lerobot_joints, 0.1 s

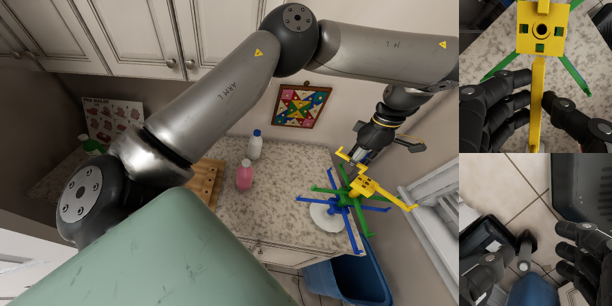R joints 12 30 -122 49 4 -18 26, 61 -327 558, -1 0 -100, 0 100 0, 40, tips 0 -30 145, 23 28 146, 0 28 146, -23 28 146. L joints 116 0 -117 64 -70 35 148, 632 -21 1268, 5 -9 -99, -99 14 -7, 6, tips 0 13 144, 23 -11 146, 0 -10 146, -23 -9 146. Torso joints 938. Base. Head 45 48. Camera 111 51 1663, 47 47 -74, 70 -71 0
{"right_j1.pos": 12.0, "right_j2.pos": 29.6, "right_j3.pos": -122.4, "right_j4.pos": 49.0, "right_j5.pos": 4.4, "right_j6.pos": -17.5, "right_j7.pos": 26.5, "right_grip.pos": 32, "right_thumb_x.pos": 0.0, "right_thumb_y.pos": -29.9, "right_thumb_z.pos": 144.8, "right_index_x.pos": 23.0, "right_index_y.pos": 27.6, "right_index_z.pos": 146.4, "right_middle_x.pos": 0.0, "right_middle_y.pos": 27.6, "right_middle_z.pos": 146.4, "right_ring_x.pos": -23.0, "right_ring_y.pos": 27.6, "right_ring_z.pos": 146.4, "left_j1.pos": 116.2, "left_j2.pos": -0.4, "left_j3.pos": -116.8, "left_j4.pos": 63.7, "left_j5.pos": -70.3, "left_j6.pos": 34.8, "left_j7.pos": 147.7, "left_grip.pos": 5, "left_thumb_x.pos": 0.0, "left_thumb_y.pos": 13.4, "left_thumb_z.pos": 144.4, "left_index_x.pos": 23.0, "left_index_y.pos": -11.0, "left_index_z.pos": 146.0, "left_middle_x.pos": 0.0, "left_middle_y.pos": -10.2, "left_middle_z.pos": 146.1, "left_ring_x.pos": -23.0, "left_ring_y.pos": -9.5, "left_ring_z.pos": 146.5, "t1.pos": 938.4, "forward.pos": 0.0, "left.pos": 0.0, "turn_left.pos": 0.0, "pan.pos": 44.7, "tilt.pos": 48.0}

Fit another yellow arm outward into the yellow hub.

{"right_j1.pos": 11.9, "right_j2.pos": 29.5, "right_j3.pos": -122.4, "right_j4.pos": 48.9, "right_j5.pos": 4.4, "right_j6.pos": -17.4, "right_j7.pos": 26.5, "right_grip.pos": 32, "right_thumb_x.pos": 0.0, "right_thumb_y.pos": -29.8, "right_thumb_z.pos": 144.9, "right_index_x.pos": 23.0, "right_index_y.pos": 27.9, "right_index_z.pos": 146.5, "right_middle_x.pos": 0.0, "right_middle_y.pos": 27.9, "right_middle_z.pos": 146.5, "right_ring_x.pos": -23.0, "right_ring_y.pos": 27.9, "right_ring_z.pos": 146.5, "left_j1.pos": 116.0, "left_j2.pos": -0.2, "left_j3.pos": -116.6, "left_j4.pos": 64.1, "left_j5.pos": -70.0, "left_j6.pos": 34.1, "left_j7.pos": 147.9, "left_grip.pos": 0, "left_thumb_x.pos": 0.0, "left_thumb_y.pos": -9.8, "left_thumb_z.pos": 132.3, "left_index_x.pos": 23.0, "left_index_y.pos": 3.5, "left_index_z.pos": 139.4, "left_middle_x.pos": 0.0, "left_middle_y.pos": 3.5, "left_middle_z.pos": 139.5, "left_ring_x.pos": -23.0, "left_ring_y.pos": 4.2, "left_ring_z.pos": 140.2, "t1.pos": 938.5, "forward.pos": 0.0, "left.pos": 0.0, "turn_left.pos": 0.0, "pan.pos": 44.6, "tilt.pos": 48.0}
